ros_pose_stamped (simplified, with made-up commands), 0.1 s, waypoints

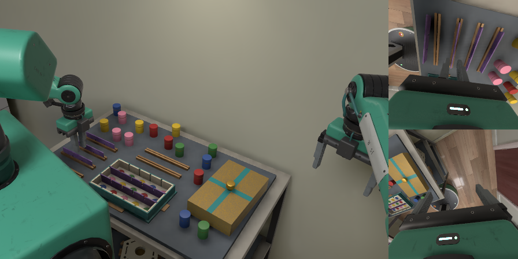R 646 -300 316, 0 0 -100, 0 -100 0, 110. L 418 440 89, 0 -2 -100, 97 22 0, 18. Base. Camera -39 -472 858, 61 55 -58, 70 -72 5
right_pose: {position: {x: 0.6459, y: -0.3005, z: 0.3159}, orientation: {x: 1.000, y: 0.000, z: -0.001, w: 0.001}}
right_gripper: {position: 0.1100}
left_pose: {position: {x: 0.4178, y: 0.4404, z: 0.0895}, orientation: {x: 0.623, y: 0.782, z: -0.006, w: 0.005}}
left_gripper: {position: 0.0181}
base: {forward: 0.0000, left: 0.0000, turn_left: 0.000}

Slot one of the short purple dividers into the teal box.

right_pose: {position: {x: 0.6467, y: -0.3015, z: 0.3153}, orientation: {x: 1.000, y: 0.000, z: -0.001, w: 0.001}}
left_pose: {position: {x: 0.4137, y: 0.4567, z: 0.0819}, orientation: {x: 0.623, y: 0.782, z: -0.011, w: 0.008}}
base: {forward: 0.0002, left: -0.0001, turn_left: 0.000}
